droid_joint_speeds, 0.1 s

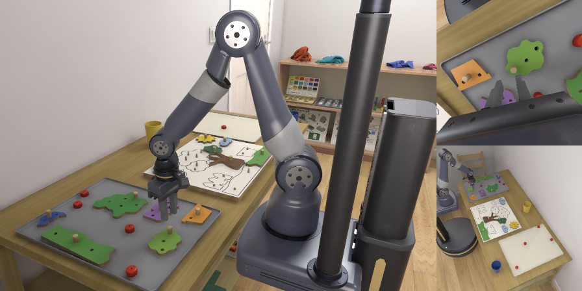R joints -17 31 110 0 39 25, 395 105 893, 0 0 -100, 13 99 0, 29. Torso joints 514. Base. Camera -75 774 1449, 39 -83 -39, -90 -43 1

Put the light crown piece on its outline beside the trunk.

[-0.15, 0.08, 0.05, -0.04, -0.11, 0.27, 0.73, 0.000, 0.000, 0.000, 0.00]
